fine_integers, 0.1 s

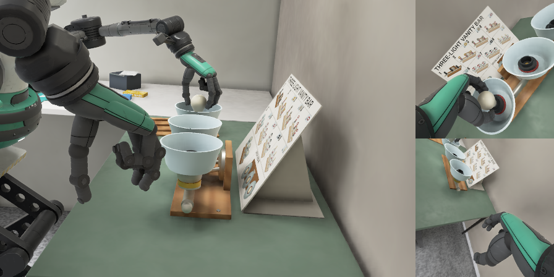R 424 -441 232, 1 -1 -100, 74 67 0, 62, tips 14 8 124, 23 85 125, 6 85 126, -10 40 66, -22 39 60. L 504 280 174, -1 0 -100, -94 34 1, 47, tips 16 -16 124, 24 -78 126, 6 -78 125, -10 -40 66, -22 -40 60. Base. Camera 534 -945 457, 0 95 -30, 100 2 6
42393,-44097,23248,12699,28625,-118,6166,1441,837,12443,2340,8481,12535,602,8523,12578,-1006,4048,6581,-2157,3911,5966,50380,27983,17390,17977,-25661,-68,4706,1565,-1566,12435,2401,-7755,12568,609,-7789,12531,-982,-4028,6594,-2160,-3953,5951,0,0,0

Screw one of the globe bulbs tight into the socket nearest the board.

42403,-44103,23226,12698,28625,-115,6182,1452,848,12442,2338,8497,12535,598,8539,12581,-1021,4076,6520,-2062,3939,5989,50397,27990,17389,23502,-20783,-148,4690,1593,-1533,12430,2403,-7749,12570,611,-7788,12465,-984,-4034,6604,-2116,-3947,5886,0,3,2
